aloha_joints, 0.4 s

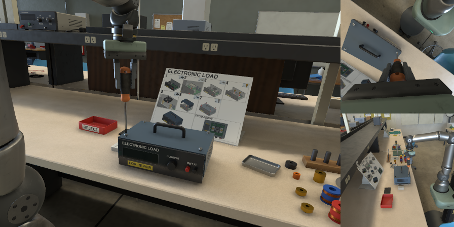R joints 13 -8 5 105 1 83 133, 384 -46 265, 1 0 -100, -62 78 -1, 31. Torso joints 443. Base. Camera -194 -362 388, 91 28 -30, 31 -95 6
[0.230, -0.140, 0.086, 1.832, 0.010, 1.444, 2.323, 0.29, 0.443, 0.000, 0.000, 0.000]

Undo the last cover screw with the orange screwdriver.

[0.203, -0.137, 0.058, 1.853, 0.009, 1.418, 1.996, 0.20, 0.443, 0.000, 0.000, 0.000]
